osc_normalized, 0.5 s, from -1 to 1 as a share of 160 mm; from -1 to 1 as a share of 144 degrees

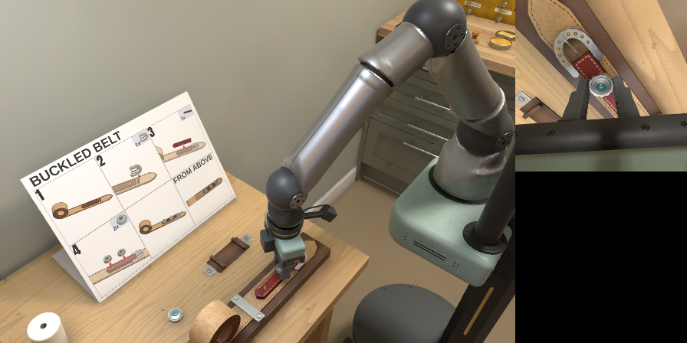R 225 490 58, 0 0 -100, -85 53 0, 29. Camera -112 953 818, 50 -57 -66, -75 -66 0

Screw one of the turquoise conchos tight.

[0.000, -0.002, 0.005, 0.001, -0.002, -0.419, 1.00]
